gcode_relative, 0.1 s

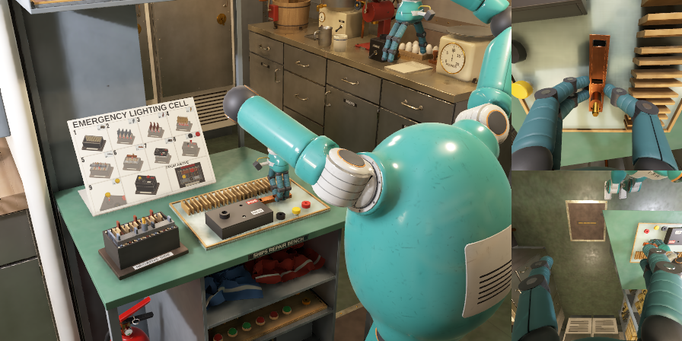R 329 -271 457, 0 0 -100, 0 100 0, 126, tips 0 -75 146, 12 74 147, -12 74 147. L 477 80 26, -3 0 -100, 99 -16 -3, 18, tips 0 18 146, 12 -17 147, -12 -17 147. Base. Camera -717 938 843, 75 -49 -45, -55 -83 -1

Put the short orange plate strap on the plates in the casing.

T2 G91 G1 X0.3 Y0.5 Z0.3 A0.0 B0.0 C0.0 S2.2
T2 M100 (thumb) 0.0 -3.6 -2.7
T2 M100 (index) 0.0 3.4 -1.9
T2 M100 (middle) 0.0 2.8 -1.6
